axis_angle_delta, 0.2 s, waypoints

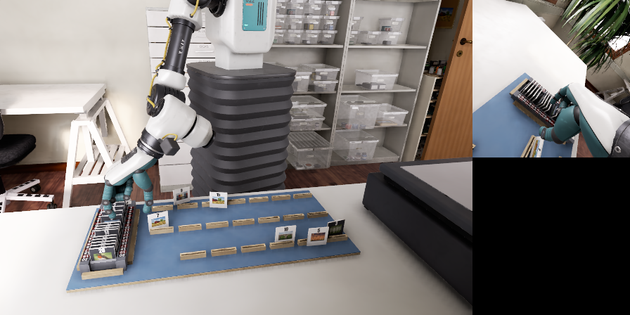R 390 -475 88, 0 0 -100, -15 -99 0, 35, tips 15 12 124, 15 82 126, 7 43 73, -10 40 64, -22 40 58. Base. Camera 999 -535 460, -82 42 -39, 45 89 2

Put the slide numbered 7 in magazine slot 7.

position: -0.8 5.0 0.0; rotation: 0.00 0.00 1.00 6.2; gripper: 3.5; thumb: 0.0 -0.1 0.0; index: 0.0 0.0 0.0; middle: 0.0 0.0 0.0; ring: 0.0 0.0 0.1; little: 0.0 0.0 0.0
base: 0.0 0.0 0.0
